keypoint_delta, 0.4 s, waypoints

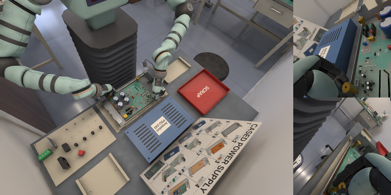R -141 685 373, -1 100 0, 78 0 63, 2, tips 2 32 102, 18 40 104, 2 53 107. L 95 685 388, 0 100 -1, 4 1 100, 20, tips 13 -23 104, 17 -55 106, 4 -56 105. Base. Camera 731, 7 88 48, 100 -8 0

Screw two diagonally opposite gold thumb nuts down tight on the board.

R504491500497501495504501502t500499500i500501500m500501500 L502500499498499490499500511t500497500i500506500m500507500 B500500500
